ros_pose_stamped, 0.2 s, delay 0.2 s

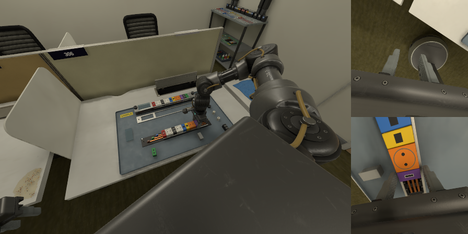R 382 -414 45, -1 -1 -100, 96 -29 0, 56. L 360 350 207, 0 0 -100, 0 -100 0, 42. Base. Head -36 53. Camera 110 -44 686, 49 -36 -80, -59 -81 0
right_pose: {position: {x: 0.3822, y: -0.4137, z: 0.0447}, orientation: {x: 0.802, y: 0.598, z: -0.004, w: 0.001}}
right_gripper: {position: 0.0556}
left_pose: {position: {x: 0.3597, y: 0.3497, z: 0.2075}, orientation: {x: 1.000, y: 0.001, z: 0.000, w: 0.001}}
left_gripper: {position: 0.0418}
base: {forward: 0.0000, left: 0.0000, turn_left: 0.000}
head: {pan: -0.631, tilt: 0.922}

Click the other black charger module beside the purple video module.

right_pose: {position: {x: 0.3811, y: -0.4141, z: 0.0671}, orientation: {x: 0.802, y: 0.598, z: -0.004, w: 0.000}}
right_gripper: {position: 0.0596}
left_pose: {position: {x: 0.3596, y: 0.3499, z: 0.2070}, orientation: {x: 1.000, y: 0.001, z: 0.000, w: 0.001}}
